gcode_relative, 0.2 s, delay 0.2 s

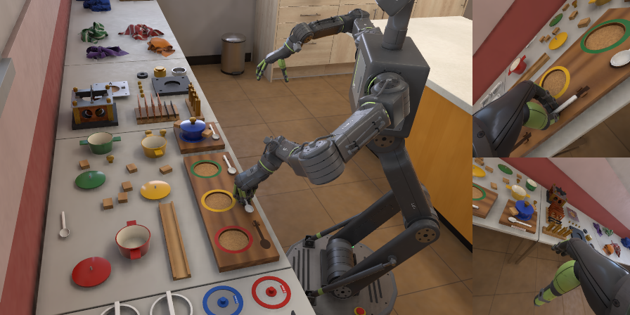R 387 -336 227, -1 0 -100, 100 0 -1, 96, tips 15 -12 123, 21 106 124, 4 106 125, -13 107 122, -28 104 102. L 422 247 42, -2 3 -100, -95 -32 1, 5, tips 15 -35 125, 24 -56 126, 6 -54 125, -10 -43 56, -22 -42 51. Base. Camera 340 1321 936, 9 -82 -56, -99 -14 4

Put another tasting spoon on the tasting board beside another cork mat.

T2 G91 G1 X2.7 Y-3.9 Z0.5 A0.0 B0.0 C0.0 S0.0
